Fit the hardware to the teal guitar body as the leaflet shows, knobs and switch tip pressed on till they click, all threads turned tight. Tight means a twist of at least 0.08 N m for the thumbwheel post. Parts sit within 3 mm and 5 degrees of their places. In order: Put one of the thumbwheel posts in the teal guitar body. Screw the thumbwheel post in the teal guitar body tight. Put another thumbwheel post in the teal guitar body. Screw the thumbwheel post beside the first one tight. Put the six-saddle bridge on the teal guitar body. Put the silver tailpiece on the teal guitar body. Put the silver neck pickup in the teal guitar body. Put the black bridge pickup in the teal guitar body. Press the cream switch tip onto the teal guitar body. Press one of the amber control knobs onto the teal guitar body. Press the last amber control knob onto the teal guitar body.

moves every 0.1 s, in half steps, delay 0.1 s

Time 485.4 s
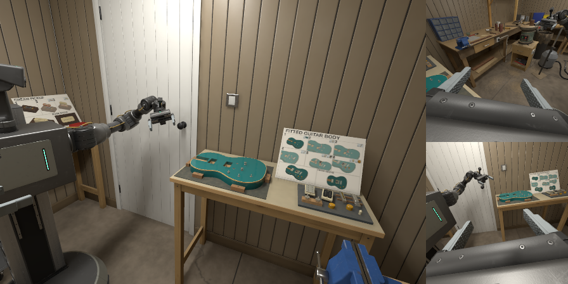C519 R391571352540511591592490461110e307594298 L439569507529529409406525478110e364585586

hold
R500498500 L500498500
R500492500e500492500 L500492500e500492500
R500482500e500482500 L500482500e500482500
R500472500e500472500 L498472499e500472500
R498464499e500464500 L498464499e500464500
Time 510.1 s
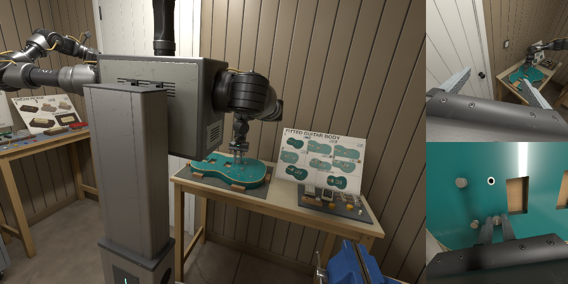C519 R544625529501600501404500529019e568536477 L373495537584529546540525412110e311510448

hold
R501502498500494500510
R501502498500484500509
R501502498500460500500e501488504
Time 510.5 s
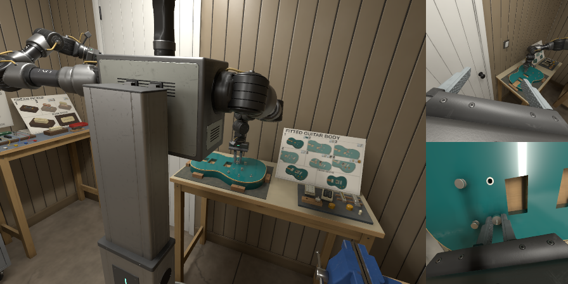C519 R544625529501600501404500529019e568536477 L373495537584529546540525412110e311510448

R500502500500434500500
R499498502500408500500
R499498502500392500500
R500500500500384500500
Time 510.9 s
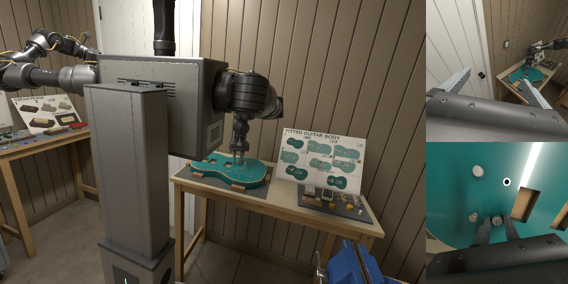C519 R544625529500600501402500481028e568533478 L373495537584529546540525412110e311511448

R500500500500384500500e495468511
R500500500500384500500
R500498500500382500500
R501500498500382500500
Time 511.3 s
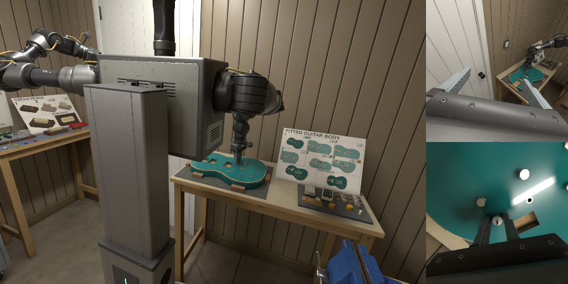C519 R544625529500600501443500418028e567528480 L373495537584529546540525412110e311511448

R500498500500382500500
R500500500500382500500
R502498501500382500500e487470509
R502500499500382500500
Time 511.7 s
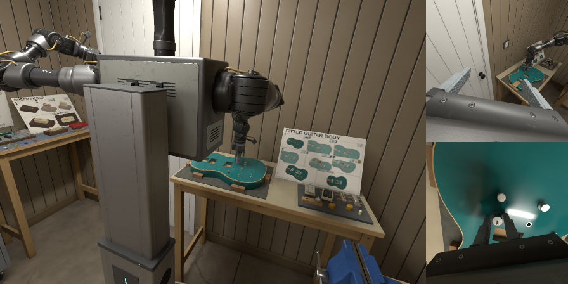C519 R544625529499600500519500402028e566523481 L373495537584529546540525412110e311511448

R500498500500382500500e493488504
R498500499500382500500e498502499
R500500500500382500500
R502500499500382500500e498498501
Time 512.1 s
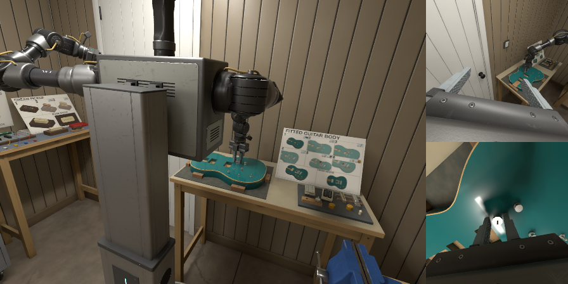C519 R544625529499600499583500444028e564520482 L373495537584529546540525412110e311511448

R501500498500382500500e501500498
R501502498500382500500e503506497
R502500501500382500500e501504498
R502498501500382500500e499502502
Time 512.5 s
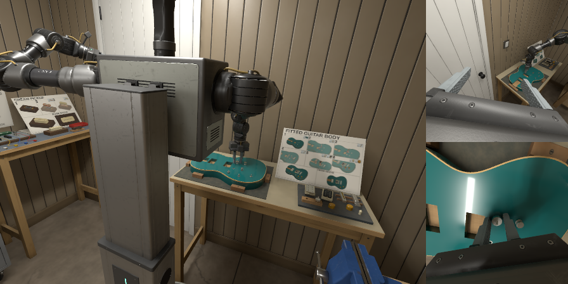C519 R544625529500600499598500520028e564520483 L373495537584529546540525412110e311511448

R500500500500382500500e501500498
R500500500500380500500
R500500500499386502500e497496503
R500498500500406500500e500498500
